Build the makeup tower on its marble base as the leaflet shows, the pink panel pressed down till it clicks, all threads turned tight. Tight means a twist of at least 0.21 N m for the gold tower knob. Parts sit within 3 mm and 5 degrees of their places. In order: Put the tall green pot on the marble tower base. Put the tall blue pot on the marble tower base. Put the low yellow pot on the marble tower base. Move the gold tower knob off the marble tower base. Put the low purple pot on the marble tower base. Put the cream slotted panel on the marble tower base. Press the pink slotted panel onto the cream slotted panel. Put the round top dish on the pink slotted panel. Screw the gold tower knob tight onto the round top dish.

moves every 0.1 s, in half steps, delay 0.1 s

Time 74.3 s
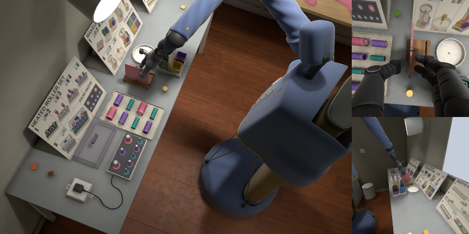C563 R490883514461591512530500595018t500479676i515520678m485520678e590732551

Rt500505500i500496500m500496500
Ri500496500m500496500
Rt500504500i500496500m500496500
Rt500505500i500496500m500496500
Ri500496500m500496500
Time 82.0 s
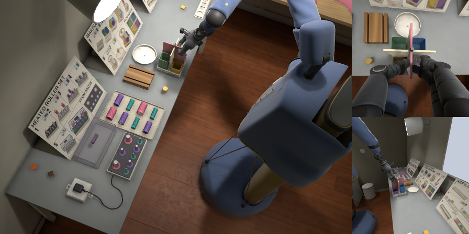C563 R539876547463590522537493593000t500490675i515511677m485511677e628732591

R501510498499500497500
R499508497
R499510497498500495500
R499512497498500495500
R498512499
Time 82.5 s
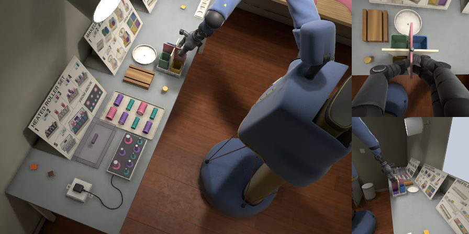C563 R539878547465591521537493593000t500490675i515511677m485512677e626734592

hold
R503504499502500501500t500518491i500486494
R503498499503500503500
R503494499
R503492499501500503500
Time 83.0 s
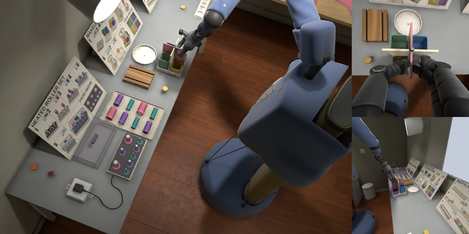C563 R539878547465591521537493593000t500490675i515511677m485511677e626734592

R503492499501500503500
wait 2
Rt500510496i500493497m500493497
R501494498t500501500i500499500m500499500
R503496499t500499500i500502500m500501500
R501498498t500498500i500503500m500503500
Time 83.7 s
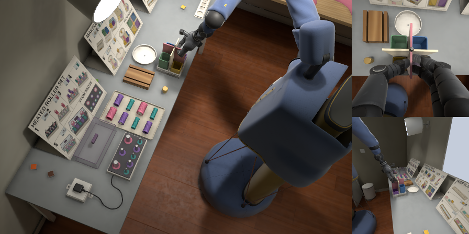C563 R539878547463591521537493593001t500488676i515511677m485512677e626733592

R501498498t500497499i500504499m500504499e502500501
R501494498t500492499i500508500m500508500e504496500
R504476495t500482500i500516501m500516501e515488500
R507458494t500475500i500523501m500523501e527478499
R508444493t500474501i500525501m500524501e534472498
